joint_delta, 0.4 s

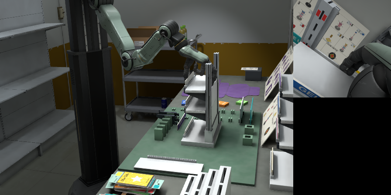R joints -1 36 91 21 -94 -27, 738 105 277, 2 1 -100, 80 60 2, 96, tips 19 -1 149, 31 115 150, 8 114 150, -13 52 68. Torso joints 717. Base. Camera 1916 -995 705, -79 54 -30, 58 81 -5

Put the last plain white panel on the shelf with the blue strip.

R501558541506409535481t500511500i500491500m500489500r500497512 B500500500
